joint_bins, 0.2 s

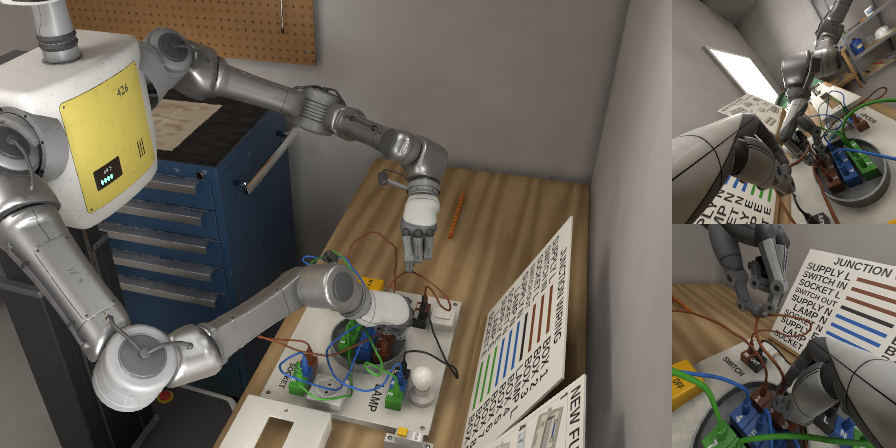R joints 49 30 -69 95 32 -47 66, 644 46 63, -10 34 -94, 93 37 3, 0, tips 17 38 134, 18 59 135, 7 49 68, -11 46 60. L joints 42 45 -38 95 97 -55 -44, 663 130 150, 8 -33 -94, -20 92 -34, 0, tips 19 -46 123, 19 -58 124, 7 -48 68, -12 -47 60. Torso joints 800. Base. Camera 912 -895 966, -30 77 -56, 94 35 -3

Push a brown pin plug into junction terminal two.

128 128 128 127 128 129 128 0 128 128 128 128 128 128 128 128 128 128 128 128 128 128 128 128 128 128 128 0 128 128 128 128 128 128 128 128 128 128 128 128 128 128 128 128
